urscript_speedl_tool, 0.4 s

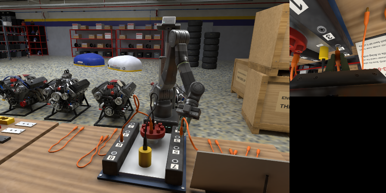R 185 419 844, -39 72 -57, 83 1 -55, 14. Base. Camera 577, 0 29 96, 100 -1 0

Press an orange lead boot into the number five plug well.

speedl(in_tool([-0.032, 0.002, 0.110, 0.01, -0.05, 0.03]), a=5)
rq_move(255)
set_base([0.000, 0.000, 0.000])
